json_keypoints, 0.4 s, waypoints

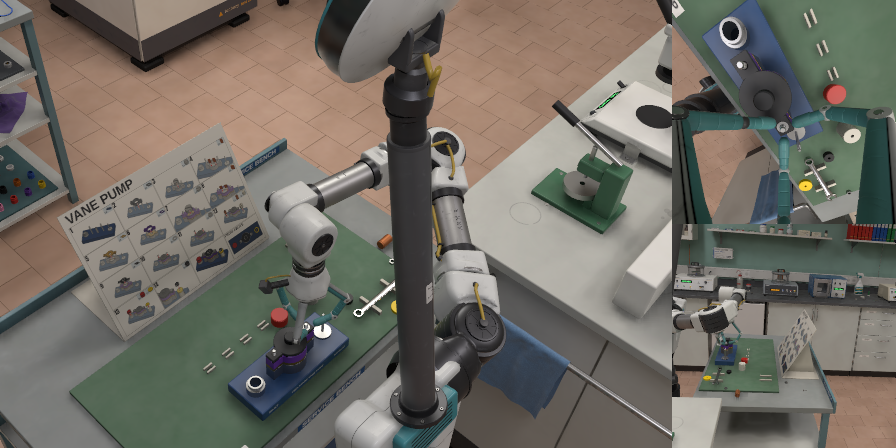R 368 -95 86, 0 0 -100, 51 -86 0, 25, tips 0 -19 167, 17 9 168, -17 10 168. Camera -281 596 1375, 45 -53 -72, -73 -68 5
{"arm": {"points": [367.4, -95.5, 205.8, 356.2, -75.9, 85.9, 379.1, -114.5, 85.8], "thumb": [0.0, -18.5, 167.5], "index": [16.7, 9.0, 168.0], "middle": [-16.6, 9.6, 167.8]}}

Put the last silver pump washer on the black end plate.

{"arm": {"points": [375.5, -103.6, 232.0, 363.6, -82.6, 112.0, 388.2, -123.9, 111.9], "thumb": [0.0, -20.5, 167.5], "index": [16.9, 9.2, 167.9], "middle": [-16.8, 9.8, 167.7]}}
